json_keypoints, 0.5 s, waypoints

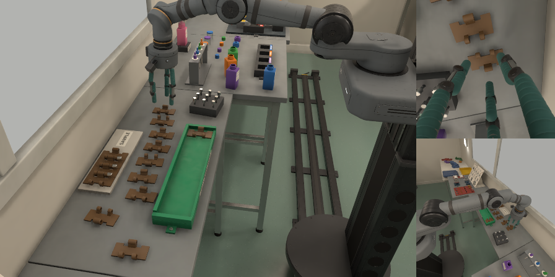R 745 -49 62, 5 -1 -100, 86 50 4, 58. Base. Camera 388 1060 721, 14 -80 -59, -98 -18 0
{"arm": {"points": [739.1, -47.9, 181.8, 711.5, -68.7, 60.5, 778.6, -29.5, 63.4]}, "base": [0.0, 0.0, 0.000]}

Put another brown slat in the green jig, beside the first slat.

{"arm": {"points": [742.2, -50.4, 140.3, 716.1, -70.1, 18.5, 783.2, -30.8, 22.7]}, "base": [0.0, 0.3, 0.000]}
